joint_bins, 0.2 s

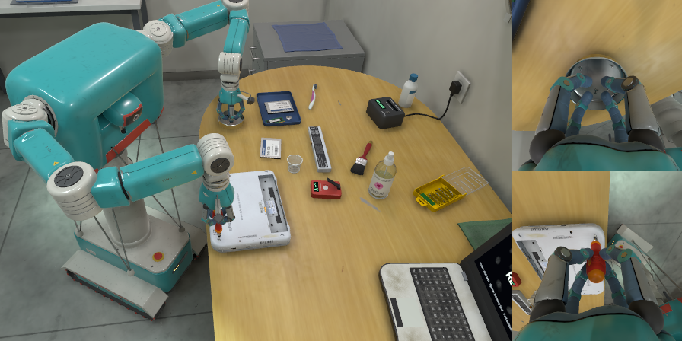R joints 91 46 -64 73 93 -99 -121, 567 -205 876, -2 1 -100, -98 21 3, 17, tips 0 -16 121, 14 0 122, 0 14 122, -16 0 122. L joints 76 84 -74 138 -92 78 17, 332 292 775, 0 0 -100, 58 -82 0, 22, tips 0 17 123, 18 0 123, 0 -18 123, -18 0 123. Torso joints 286. Base. Camera 921 -764 1674, -30 65 -69, 90 44 3

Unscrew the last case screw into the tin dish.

127 126 129 126 125 126 50 4 128 128 128 128 128 128 128 129 128 128 128 128 127 128 127 128 127 127 128 44 128 128 128 128 128 128 128 128 128 128 128 128 129 128 128 128
